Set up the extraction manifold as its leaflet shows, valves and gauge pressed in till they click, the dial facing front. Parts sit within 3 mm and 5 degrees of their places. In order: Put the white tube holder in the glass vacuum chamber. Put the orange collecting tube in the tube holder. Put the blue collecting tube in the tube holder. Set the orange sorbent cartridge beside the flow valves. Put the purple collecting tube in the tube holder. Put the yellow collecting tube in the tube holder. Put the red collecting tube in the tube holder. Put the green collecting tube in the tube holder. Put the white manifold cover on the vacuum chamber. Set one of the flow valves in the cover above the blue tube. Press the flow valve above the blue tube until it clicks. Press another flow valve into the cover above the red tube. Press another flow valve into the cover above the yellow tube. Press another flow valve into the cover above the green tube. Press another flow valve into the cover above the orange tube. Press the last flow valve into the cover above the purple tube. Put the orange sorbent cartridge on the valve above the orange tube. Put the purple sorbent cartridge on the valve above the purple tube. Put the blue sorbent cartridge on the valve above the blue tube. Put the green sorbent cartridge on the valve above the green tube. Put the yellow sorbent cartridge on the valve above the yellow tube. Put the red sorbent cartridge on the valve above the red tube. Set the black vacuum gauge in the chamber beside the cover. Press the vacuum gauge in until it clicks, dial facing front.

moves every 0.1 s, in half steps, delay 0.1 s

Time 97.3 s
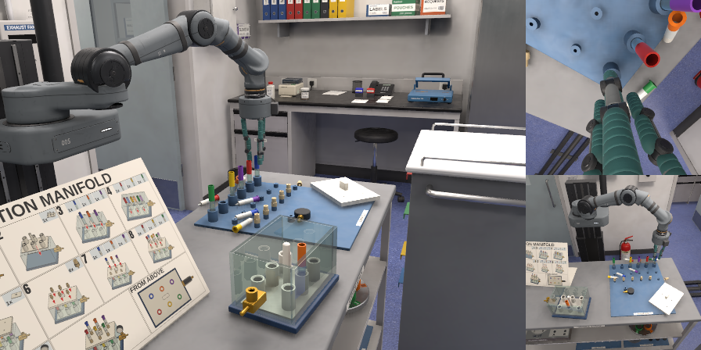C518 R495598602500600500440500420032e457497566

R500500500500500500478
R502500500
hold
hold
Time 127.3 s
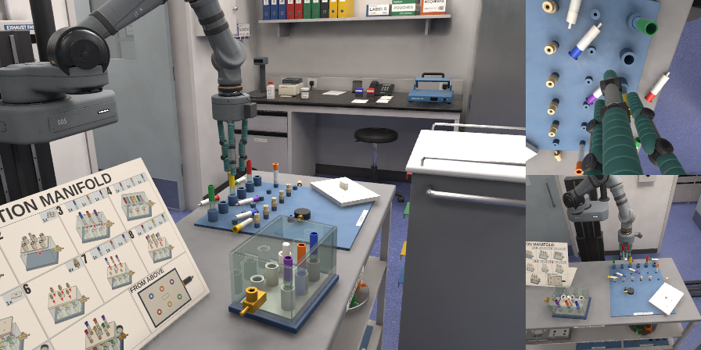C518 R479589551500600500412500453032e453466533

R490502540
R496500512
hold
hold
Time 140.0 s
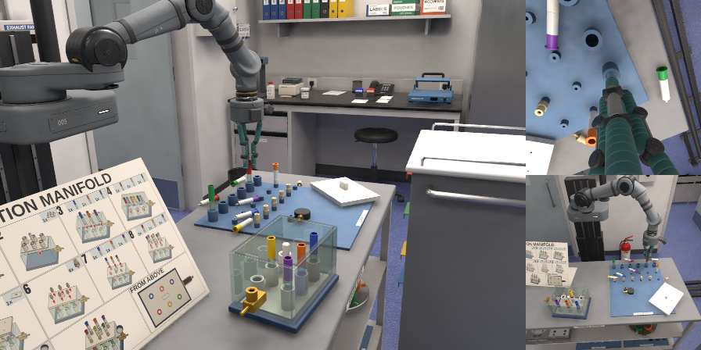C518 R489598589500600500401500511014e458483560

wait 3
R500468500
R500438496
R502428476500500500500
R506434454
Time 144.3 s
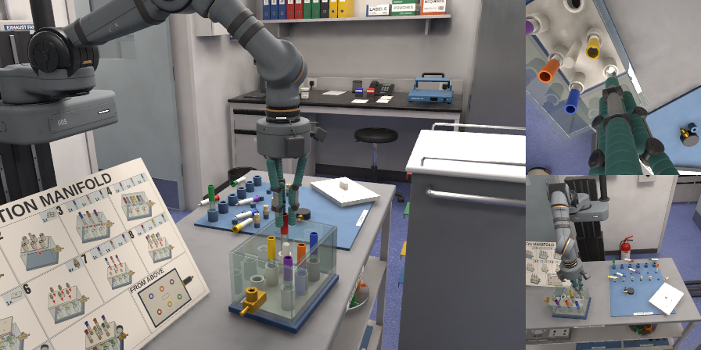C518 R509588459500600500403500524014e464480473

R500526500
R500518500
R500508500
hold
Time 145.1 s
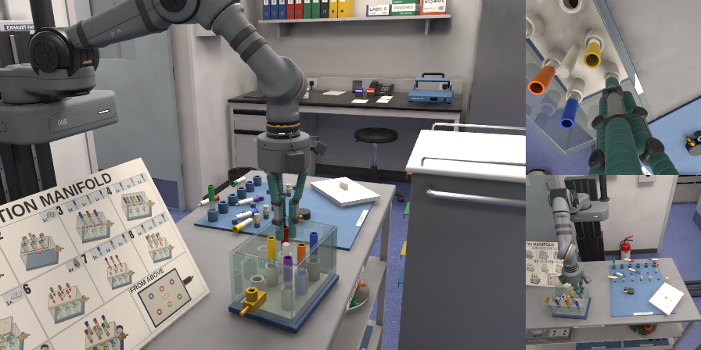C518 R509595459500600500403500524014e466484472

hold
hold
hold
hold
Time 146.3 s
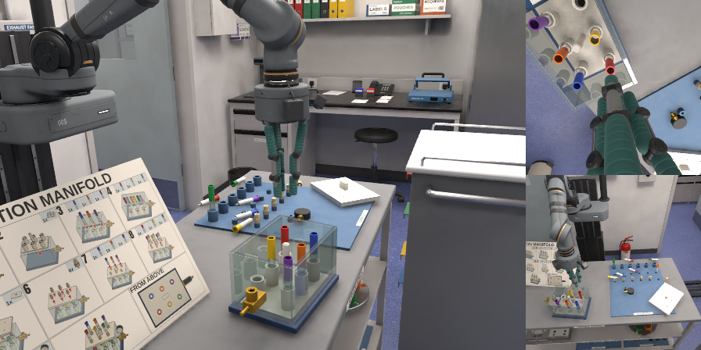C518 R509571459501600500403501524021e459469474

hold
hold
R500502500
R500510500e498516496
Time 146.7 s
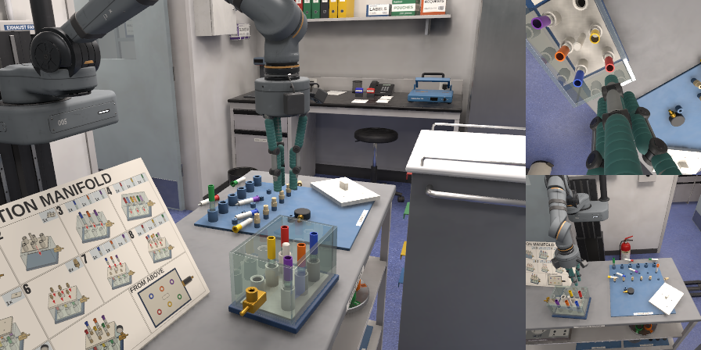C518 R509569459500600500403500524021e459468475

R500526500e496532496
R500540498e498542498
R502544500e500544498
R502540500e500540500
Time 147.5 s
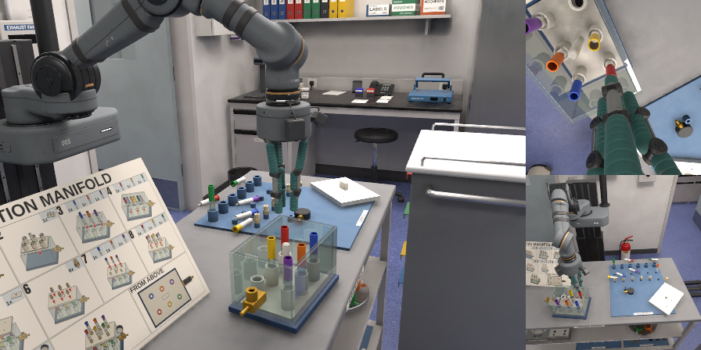C518 R509581459500600500403500524020e458480474

hold
R482504528500492500511
R466508558500480500500
R455508576500472500500
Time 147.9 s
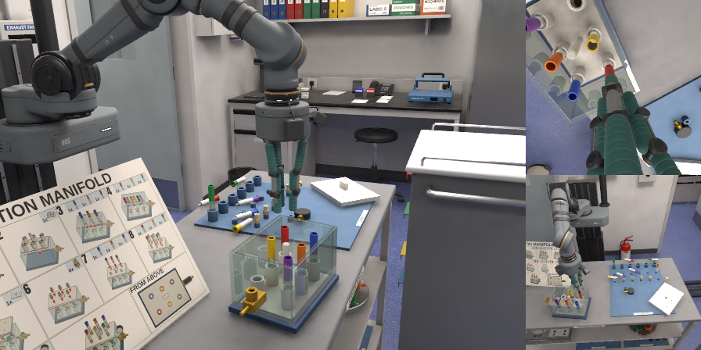C518 R508581461500600500402500522020e457479475

R451508580500468500500
R453508576500466500500
R457508570502466502500
R459508568502466502500
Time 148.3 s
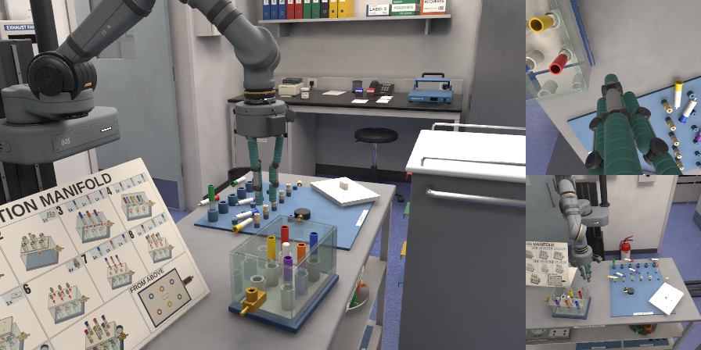C518 R498583478501600499400501498025e452471483

R461508566500464502500
R461508564500464502500
R461508564502466502500
R464508562502466500500
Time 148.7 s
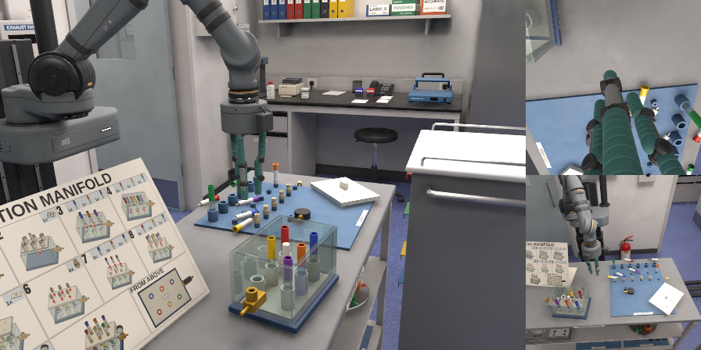C518 R489584492501600499404500472031e449467491

R462508562500464500500
R461506564500466502500
R461506566502466502500
R459508568502466502500
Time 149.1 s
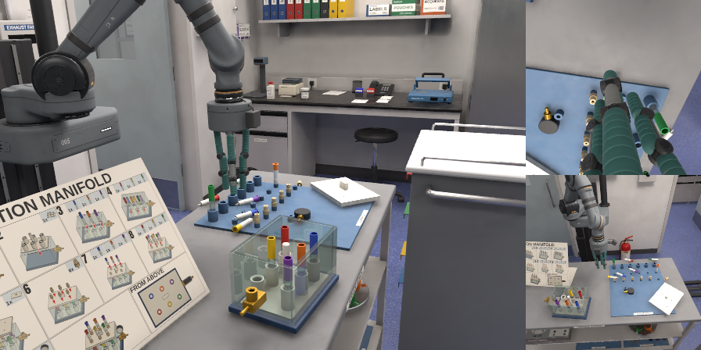C518 R481586506501600499415500447032e446465500

R457508570500464500500
R455510576500466500500
R453510580500468502500
R457508570502474502500
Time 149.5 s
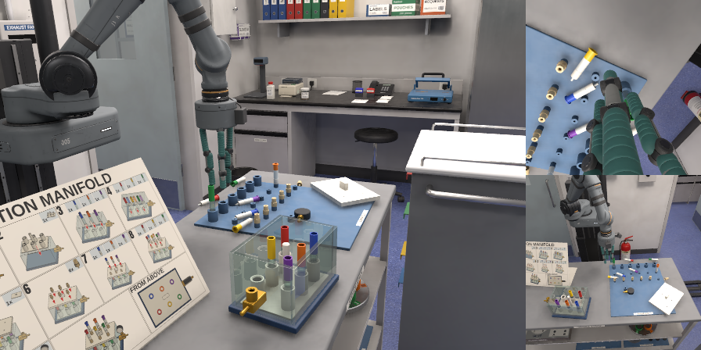C518 R472588522501600500432500427032e443463510

R468506554502480502500
R482504530
R494502510500496500500
hold
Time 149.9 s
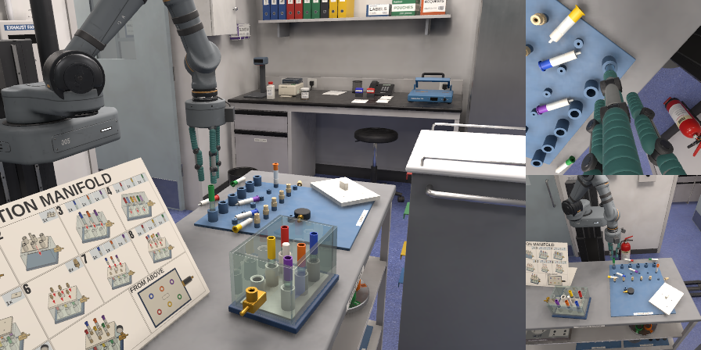C518 R465589534500600500444500417031e441463519

hold
R502518498
R502538496
R502544498
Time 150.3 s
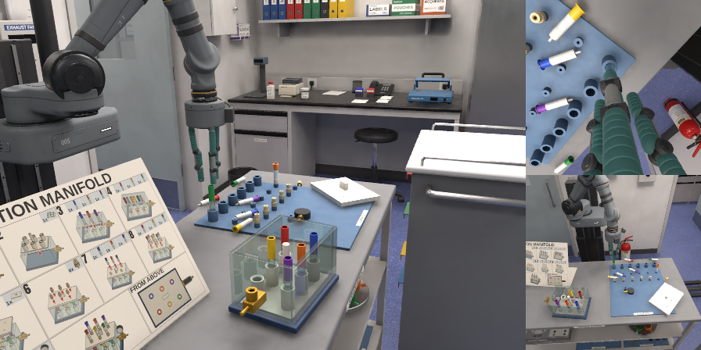C518 R465591534500600500444500417032e442464520

R502536500
R500520500
R500506500502500500500
hold
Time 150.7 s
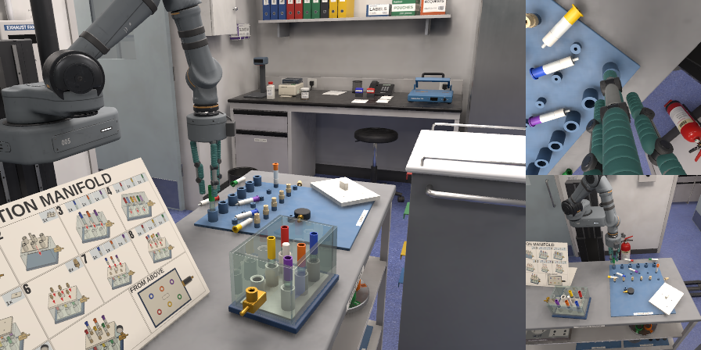C518 R465599534500600500444500417031e446470522

R500498498500502500478
hold
R500500500500500500500
hold
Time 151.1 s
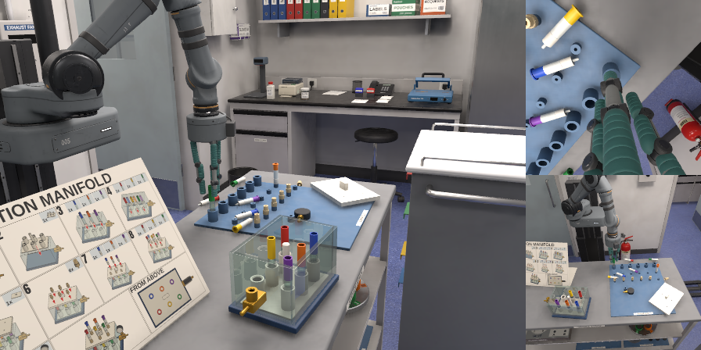C518 R465598533500600500444500417027e446470522

hold
hold
hold
R500500500500500500494
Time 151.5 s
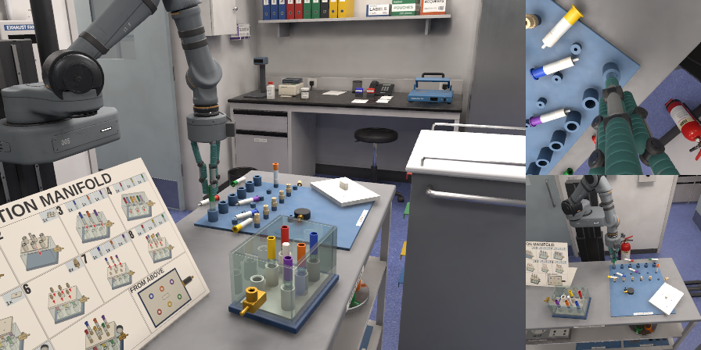C518 R465598533500600500444500417015e446470522

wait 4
R500470500
R500440498
R504428484500498500500
R510432466
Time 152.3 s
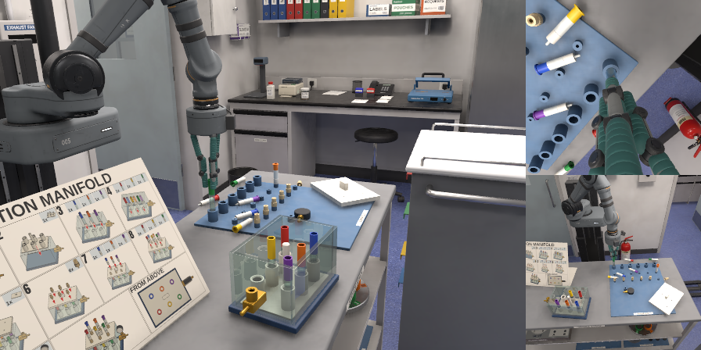C518 R465594533500600501444500417015e443465519

R518446438498496502500
R527460416498494502500
R531468404500494500500
R529470402500492500500
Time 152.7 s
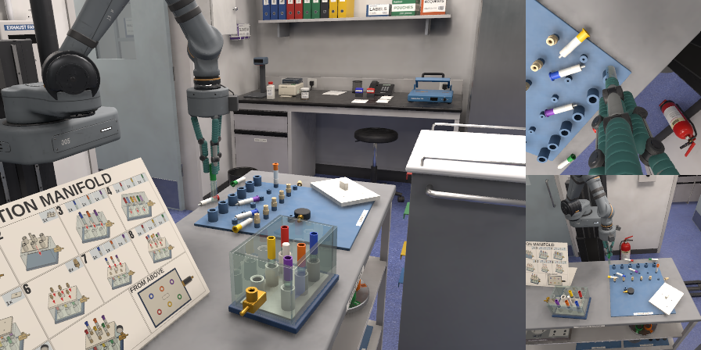C518 R469580521500600500447500416015e437458507

R529468406498492500500
R529468408498492500500
R529470406498492500500
R529470404498492500500
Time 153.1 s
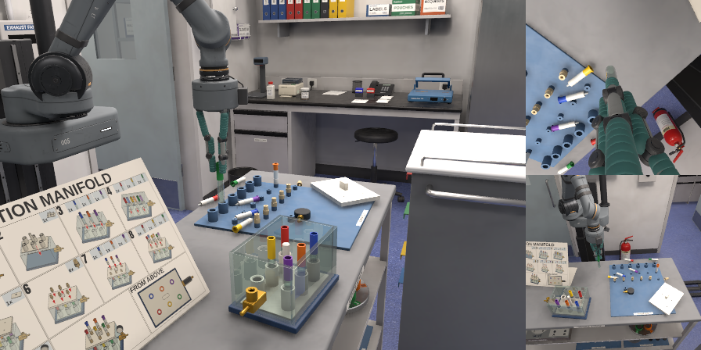C518 R474574503500600501451501413015e434457494

R529470404498492500500
R529470406498490500500
R529470408498492500500
R529470408498492500500
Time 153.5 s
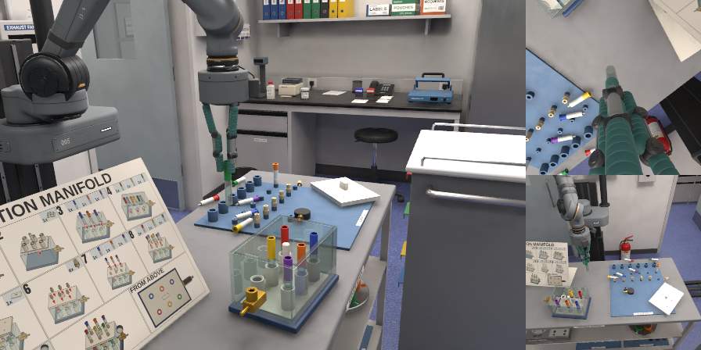C518 R481566479499600501458500409015e434458483

R529470406498492500500
R531470404500492498500
R531474404500492498500
R529482406498492500500
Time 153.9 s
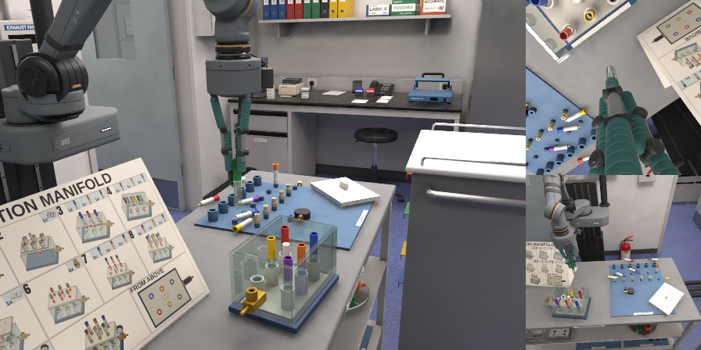C518 R487560461499600500463500407015e436461473

R529506410498492500500
R527536420498492498500
R518568444498494498500
R510588470498496498500
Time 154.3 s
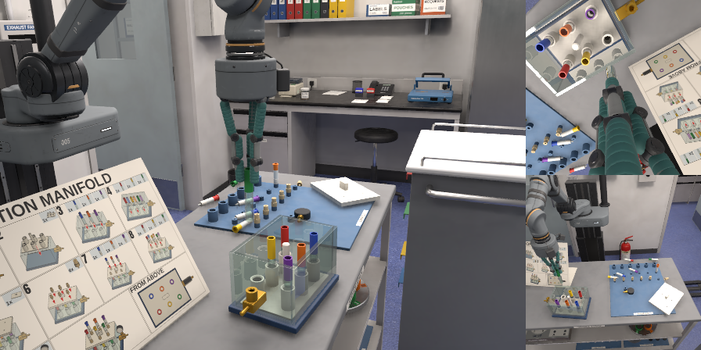C518 R493560439499600501469501405015e443470463

R506584490
R504568500498498498500
R500538504
R500512502
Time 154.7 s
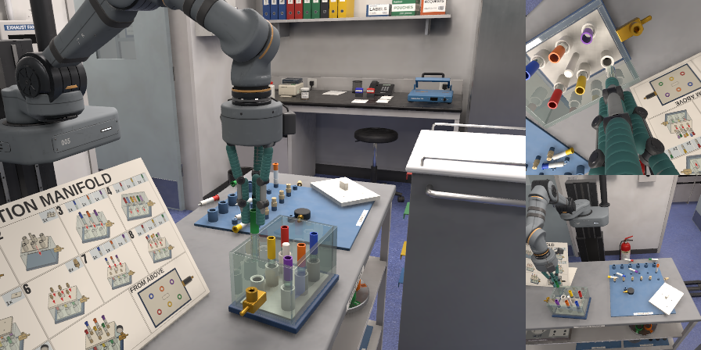C518 R495577435499600500471500404014e448478459

R500500502
hold
hold
hold
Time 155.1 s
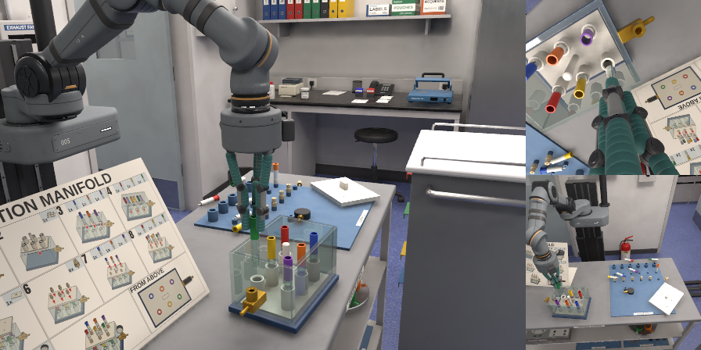C518 R495579435500600500471500404015e448478459

hold
R502500502
hold
hold
hold
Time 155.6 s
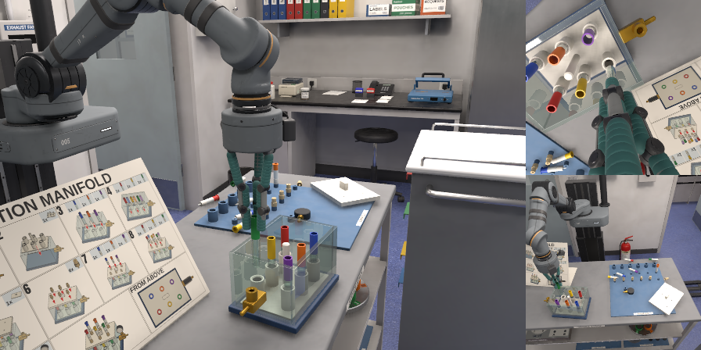C518 R495579435500600500471500404015e448478459

R498518500
R498536500e502520492
R502536500500500498500
R502524498
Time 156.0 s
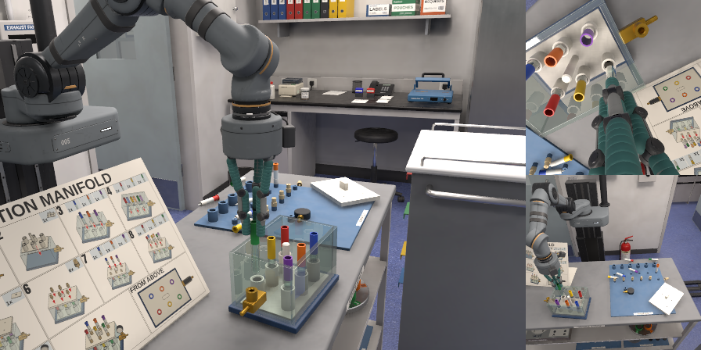C518 R495583436499600500471500404014e449481458

R500526500
R500534502
R500536500
R500532500
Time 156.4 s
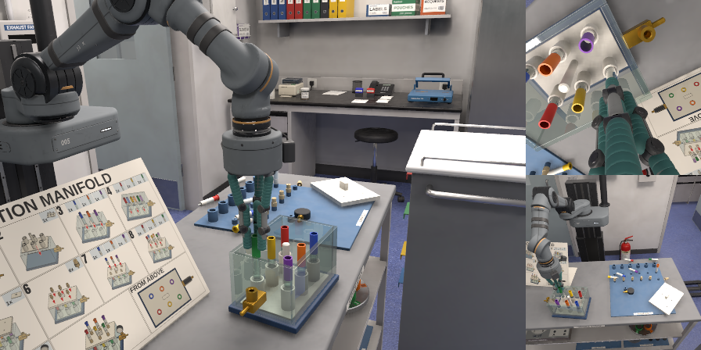C518 R495590436500600500471500404014e450484457

R500526500
R500518500
R500510500
hold
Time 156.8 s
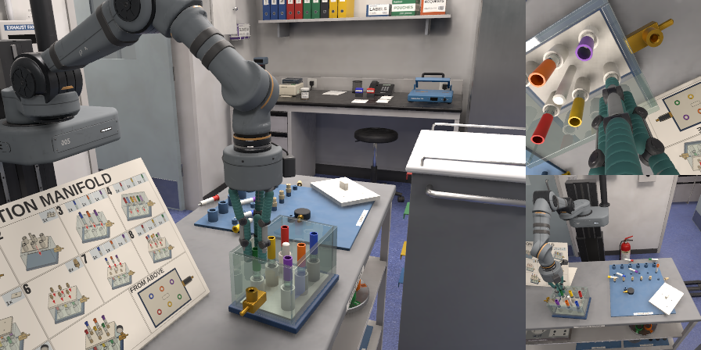C518 R495595436500600500471500404015e452487456

hold
R500502500500500500510
R500502500500500500506
hold
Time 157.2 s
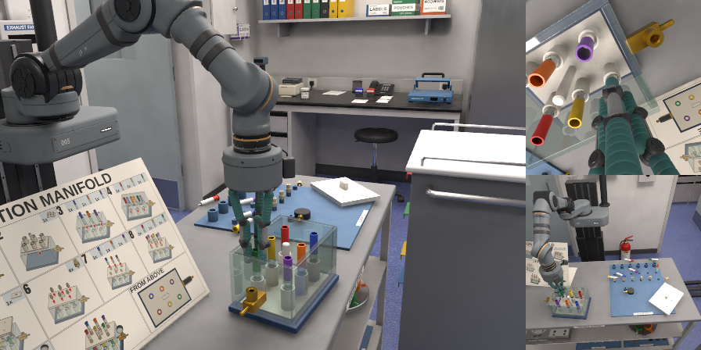C518 R495596436500600500471500404017e452487456

hold
hold
hold
hold
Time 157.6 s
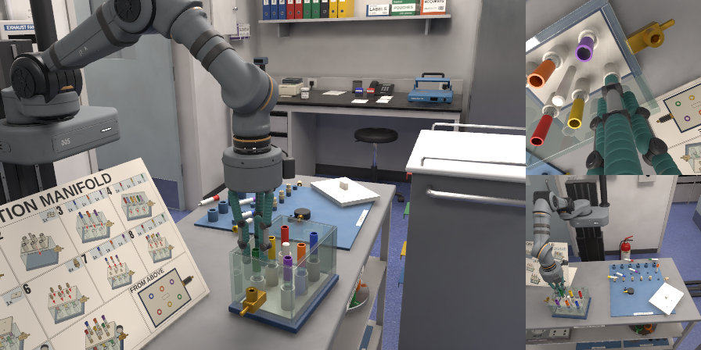C518 R495596436500600500471500404021e452487456

hold
R498500498
hold
hold
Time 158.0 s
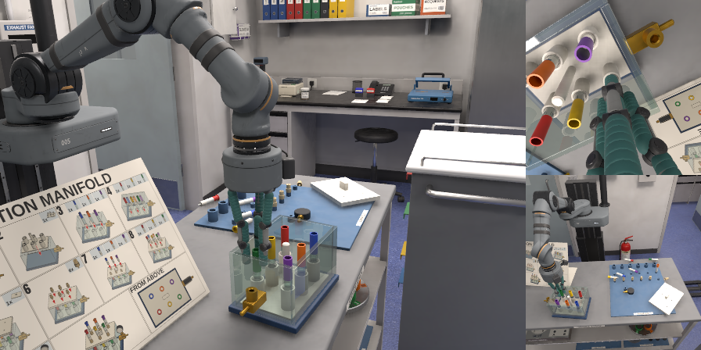C518 R495596435500600500471500404021e452487456

hold
R500478500
R500454500
R500440500
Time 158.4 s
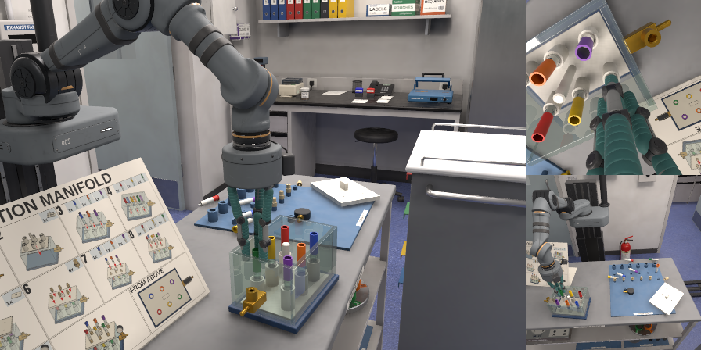C518 R495594435500600500471500404021e451486456

R500438502
R500446500
R500458500
R500476500
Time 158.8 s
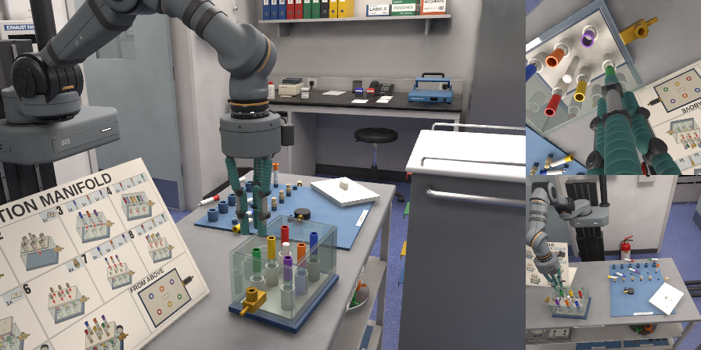C518 R495580435501600500471500404021e448479458

hold
hold
hold
B500503500
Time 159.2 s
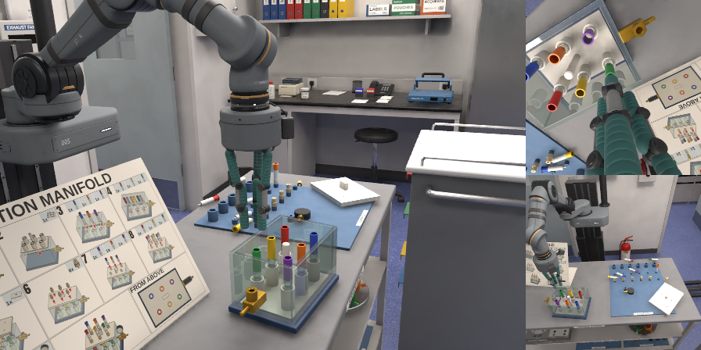C518 R495578435500600500471500404021e447478459

B500512500
B500524500
R504498506500500502500 B499536500
B499546500
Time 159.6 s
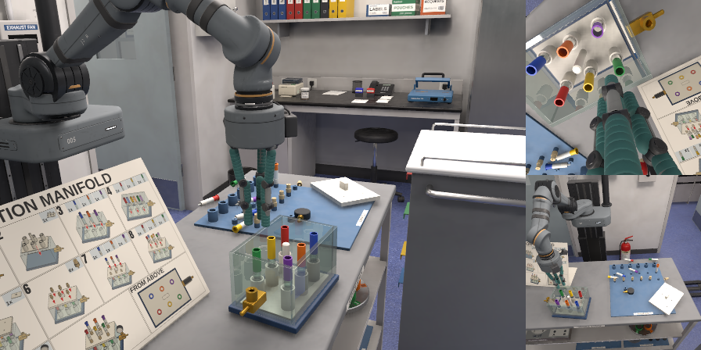C518 R496578439501600500471501404021e449478463

B500554499
B500560499
R500502500 B499563500
B499563500
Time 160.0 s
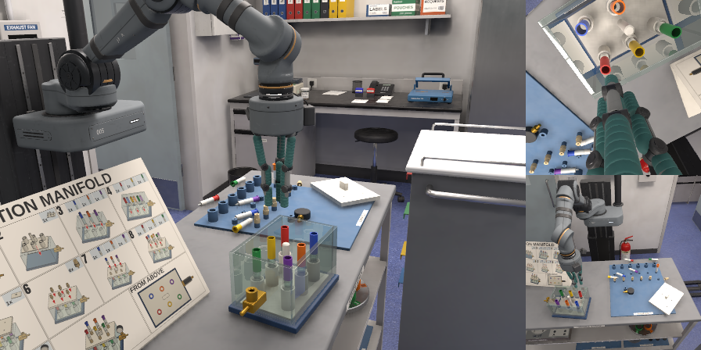C518 R507578464500600500471500404021e458478484

B499561499
B499556499
B500549500
B500540500
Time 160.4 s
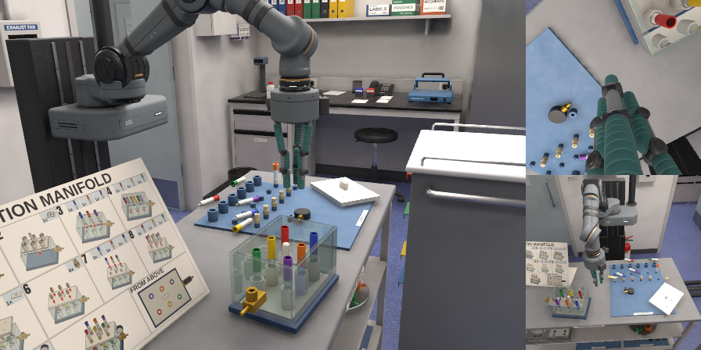C518 R517578488500600500471500404021e469478509

B499530500
B499517500
hold
hold
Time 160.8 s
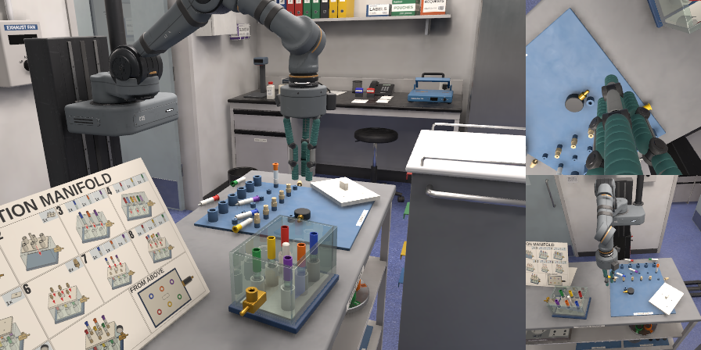C518 R522578499499600500471500404021e474478521

hold
hold
hold
hold
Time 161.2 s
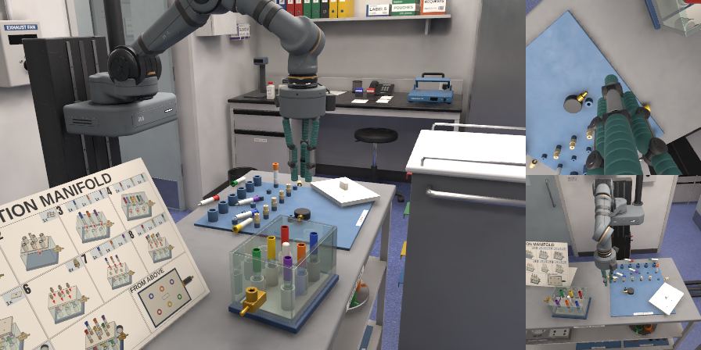C518 R521578497500600500471500404021e474478521

hold
hold
hold
hold
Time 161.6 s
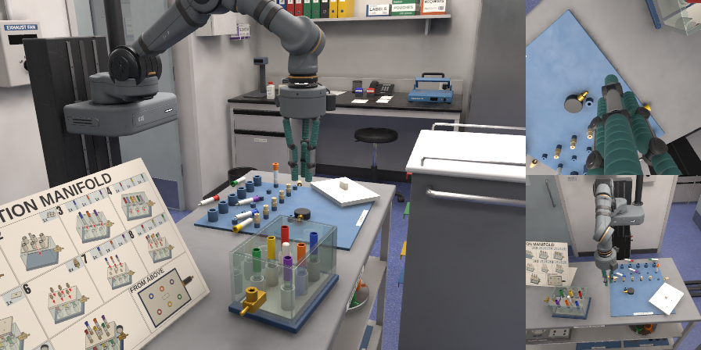C518 R522578498500600500471500404021e474478521

R514510528500496500510
R528518556500490500500
R537524578500484500500
R541528584500482500500
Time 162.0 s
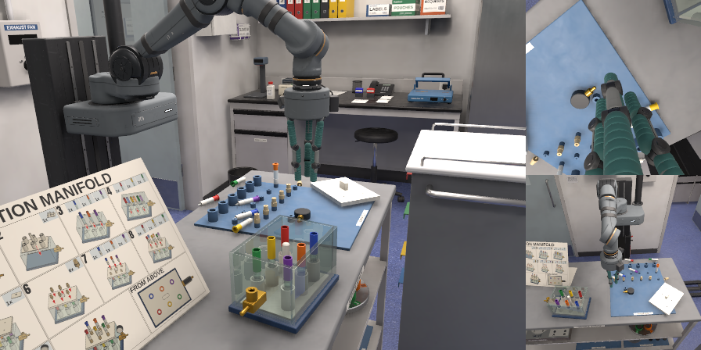C518 R525581505500600500476500403029e477479524

R541528586500480500500
R541528584500480500500
R541528586500478500500
R541528588500476498500
